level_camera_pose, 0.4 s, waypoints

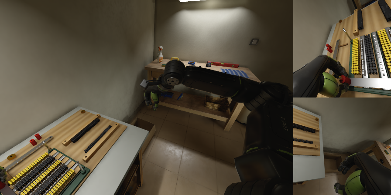R 26 328 437, 0 100 -1, -50 1 87, 30, tips 15 24 124, 24 69 125, 6 69 125, -10 40 66, -21 39 59. L -578 517 187, 3 100 0, 9 0 -100, 12, tips 15 -31 124, 24 -58 125, 6 -57 125, -10 -43 56, -22 -42 51. Base. Camera 590, 0 54 84, 100 0 0
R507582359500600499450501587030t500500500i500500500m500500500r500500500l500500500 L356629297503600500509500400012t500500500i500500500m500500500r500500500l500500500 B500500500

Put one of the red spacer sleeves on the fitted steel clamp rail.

R506582359500600500450501587030t501500500 L356629297503600500509500400025t500508500i500490500m500490500r500501502l501501502
